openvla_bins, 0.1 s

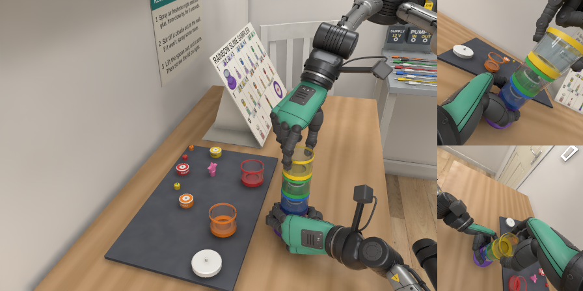R 152 22 663, 4 85 53, -74 38 -56, 32, tips 14 15 124, 16 79 126, 6 45 63, -10 43 56, -22 42 51. L 155 138 749, 0 -18 98, 100 -6 -1, 39, tips 15 -16 124, 24 -68 125, 6 -73 125, -10 -44 55, -22 -42 51. Base. Camera 558, -4 -85 -53

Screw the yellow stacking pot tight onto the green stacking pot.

128 128 128 129 159 148 44 128 128 128 128 128 128 128 128 128 128 128 128 128 128 128 128 128 128 128 128 128 65 128 128 128 128 128 128 128 128 128 128 128 128 128 128 128 128 128 128
